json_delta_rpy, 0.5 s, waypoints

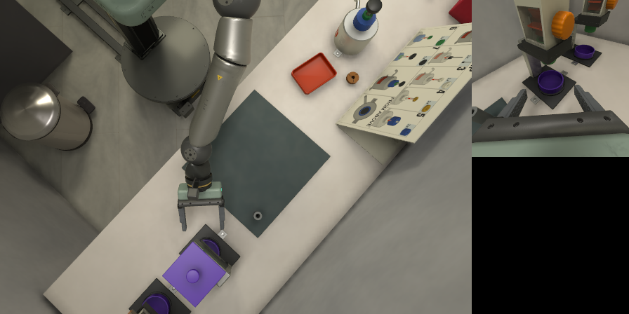R 665 -371 82, 61 -62 -50, -71 -71 1, 91. Camera 687 -253 1072, -8 8 -99, 74 67 -1

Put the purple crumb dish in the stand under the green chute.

{"arm": {"position": {"x": -12.4, "y": 12.0, "z": 28.8}, "rotation": {"roll": 0.1, "pitch": 0.1, "yaw": -0.1}}}
